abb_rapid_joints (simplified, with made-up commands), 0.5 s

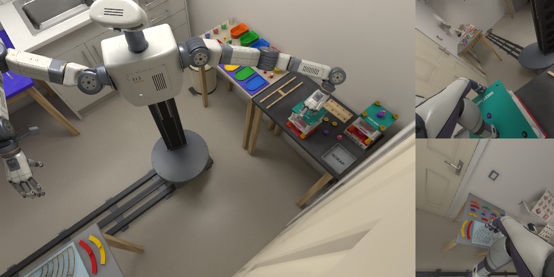R joints 41 123 -41 119 109 -46 8, 391 -487 405, 0 0 -100, 100 0 0, 96, tips 15 -12 123, 21 106 124, 4 106 125, -13 107 122, -28 104 102. L joints 10 69 15 40 93 -105 -117, 333 698 165, 6 0 -100, -34 94 -2, 84, tips 14 4 125, 24 -97 127, 6 -94 125, -10 -43 55, -22 -42 51. Torso joints 791. Base. Camera 891 60 1276, -46 9 -88, 30 95 -6
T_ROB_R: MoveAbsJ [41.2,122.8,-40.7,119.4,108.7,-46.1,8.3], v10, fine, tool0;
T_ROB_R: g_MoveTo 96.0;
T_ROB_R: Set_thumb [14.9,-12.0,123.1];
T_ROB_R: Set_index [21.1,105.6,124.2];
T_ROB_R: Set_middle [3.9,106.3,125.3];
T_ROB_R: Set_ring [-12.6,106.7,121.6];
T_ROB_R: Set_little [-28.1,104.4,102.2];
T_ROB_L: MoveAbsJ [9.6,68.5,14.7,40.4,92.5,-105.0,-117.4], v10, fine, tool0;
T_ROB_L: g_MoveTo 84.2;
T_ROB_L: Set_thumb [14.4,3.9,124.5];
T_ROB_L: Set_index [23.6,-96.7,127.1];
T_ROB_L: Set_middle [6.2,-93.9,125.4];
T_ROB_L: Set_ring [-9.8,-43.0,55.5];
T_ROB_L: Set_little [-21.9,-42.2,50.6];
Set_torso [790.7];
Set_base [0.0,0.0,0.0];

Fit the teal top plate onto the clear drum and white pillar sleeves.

T_ROB_R: MoveAbsJ [41.2,122.9,-40.7,119.4,108.7,-46.1,8.2], v10, fine, tool0;
T_ROB_L: MoveAbsJ [10.7,67.8,13.6,39.0,91.7,-104.4,-118.6], v30, fine, tool0;
T_ROB_L: g_MoveTo 69.4;
T_ROB_L: Set_thumb [15.2,-7.1,126.5];
T_ROB_L: Set_index [23.6,-95.0,126.7];
T_ROB_L: Set_middle [6.2,-83.5,125.3];
T_ROB_L: Set_ring [-9.9,-43.2,55.2];
T_ROB_L: Set_little [-21.5,-42.2,50.6];
